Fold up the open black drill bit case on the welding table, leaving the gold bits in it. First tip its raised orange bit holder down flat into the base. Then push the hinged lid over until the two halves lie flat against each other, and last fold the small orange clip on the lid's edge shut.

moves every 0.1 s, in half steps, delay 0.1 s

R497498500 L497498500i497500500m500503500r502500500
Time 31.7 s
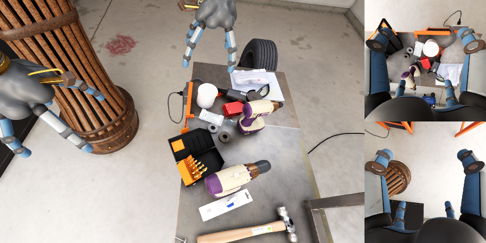C559 R431600305513599501434509426196t500390679i609500679m500609679r391500679e405525407 L533601382499599488437508577196t500610679i610500679m500390679r390500679e481547479

Li491500502m500509502r509500502
Li480500505m500520505r520500505
Li480500505m500520505r520500505
Li481500504m500519504r519500504
Li483500503m500517503r517500503
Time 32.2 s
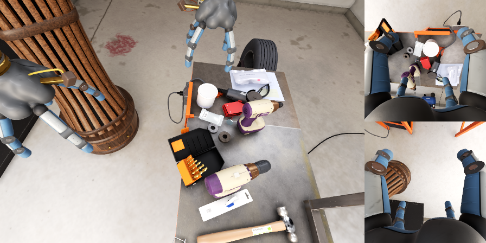C559 R431600305513599501434509426196t500390679i609500679m500609679r391500679e405525407 L533601382498599488437508577184t500610679i593500683m500407683r407500683e481547479

Li484500502m500516502r516500502
Li485500502m500515502r515500502
Li486500502m500514502r514500502
Li486500501m500514501r514500501
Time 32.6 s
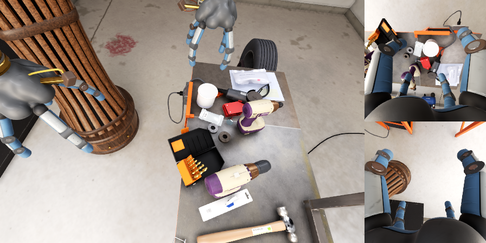C559 R431600305513599501434509426196t500390679i609500679m500609679r391500679e405525407 L533601382498599488437508577164t500610679i574500686m500426686r426500686e481547479

Li486500501m500514501r514500501
Li485500500m500515500r515500500
Li486500499m500514499r514500499
Li485500499m500515499r515500499
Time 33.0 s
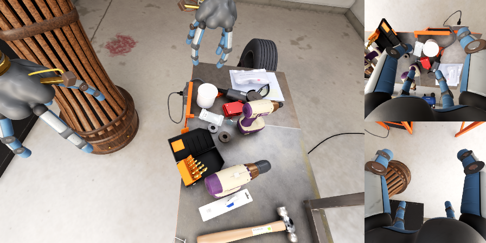C559 R431600305513599501434509426196t500390679i609500679m500609679r391500679e405525407 L533601382498599488437508577148t500610679i557500687m500443687r443500687e481547479

Li486500499m500514499r514500499
L494496501i487500499m500513499r513500499
L493494502i486500498m500514498r514500498
Li486500497m500514497r514500497
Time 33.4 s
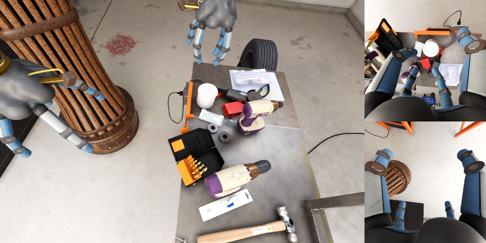C559 R431600305513599501434509426196t500390679i609500679m500609679r391500679e405525407 L533601382498599488437508577131t500610679i540500686m500460686r459500686e481547479

Li485500496m500515496r514500496
L496498499i486500496m500514496r514500496
Li486500496m500514496r513500496
Rt500502499i498500499m500498499r502500499 Li487500495m500513495r513500496
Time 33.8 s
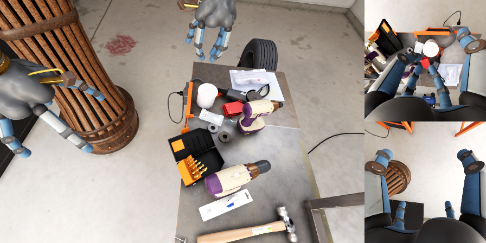C559 R431600305513599501434509426196t500390679i609500679m500609679r391500679e405525407 L532600382498599488437508577114t500610679i524500682m500476682r476500682e481548479

Rt500515504i482500505m500482505r518500505 Li487500495m500513495r513500495
Rt500531508i480500505m500480505r520500505 Li490500496m500510496r511500496
Rt500531507i480500505m500480505r520500505 Li493500497m500507497
Rt500531504i481500503m500481503r519500503 Lr506499497
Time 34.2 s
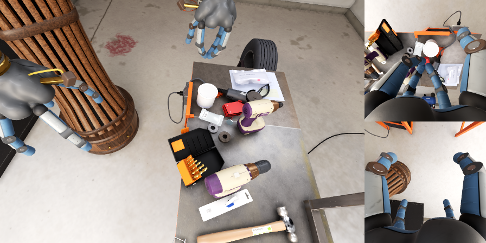C559 R431600305513599501434509426172t500405683i596500682m500596682r404500682e405525407 L532600382498599488437508577102t500610679i511501678m500489678r489501678e481548479

Rt500531501i483500503m500483503r517500503
Rt500528500i484500502m500484502r516500502
Rt500522500i486500502m500486502r514500502
Rt500521498i485500501m500485501r515500501
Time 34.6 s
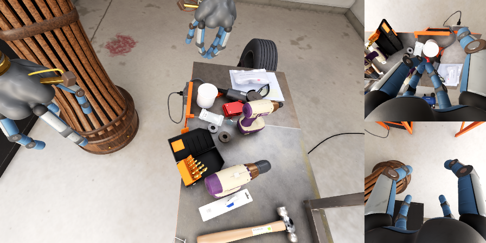C559 R431600305513599501434509426110t500446687i576500686m500576686r424500686e405525407 L532600382498599488437508577101t500610679i510502678m500489678r490502678e481548479

Rt500522497i486500501m500486501r514500501
Rt500523495i485500500m500485500r515500500
Rt500523494i486500500m500486500r514500500
Rt500522492i486500499m500486499r514500499
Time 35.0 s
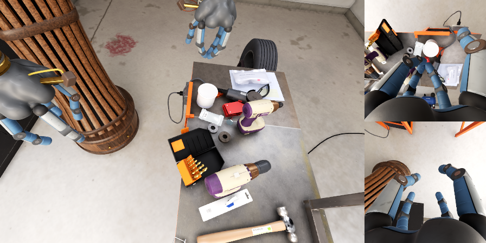C559 R431600305513599501434509426066t500473684i559500687m500559687r441500687e405525407 L532600382498599488437508577101t500610679i510502678m500489678r491502678e481548479

Ri486500499m500486499r514500499
Ri486500498m500486498r514500498
R494498501t500502499i486500498m500486498r514500498
R493498502i486500498m500486498r514500498
